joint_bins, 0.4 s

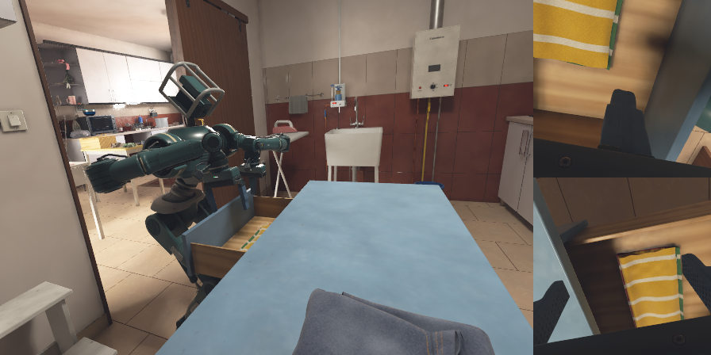R joints 91 75 -78 120 -90 94 -46, 404 -330 878, 17 1 -99, -99 -1 -17, 110. L joints 83 16 -82 115 90 -99 9, 318 0 818, -5 2 -100, -100 0 5, 0. Torso joints 243. Base. Camera 848 -990 1172, -41 88 -25, 91 40 -8

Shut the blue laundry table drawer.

135 129 118 128 128 125 128 254 119 118 133 132 153 128 144 0 130 128 128 128
